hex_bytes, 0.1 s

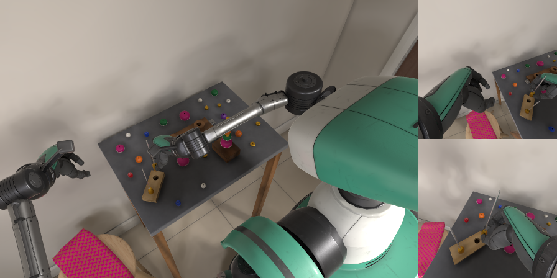R -171 765 470, -36 91 -20, -49 0 87, 4, tips 15 32 124, 16 59 125, 6 44 66, -10 41 58, -21 40 53. L -321 620 370, 34 91 26, 59 1 -81, 13, tips 15 -27 124, 15 -66 125, 6 -44 74, -10 -40 66, -22 -39 59. Base. Camera 841, -1 81 59, 100 1 0

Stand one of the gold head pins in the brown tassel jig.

77088A7A18567FE763FFF8008008008008008008018027EE800800800800800800800800800800800800DD5800800800800800800800800800800800800800800800800800800
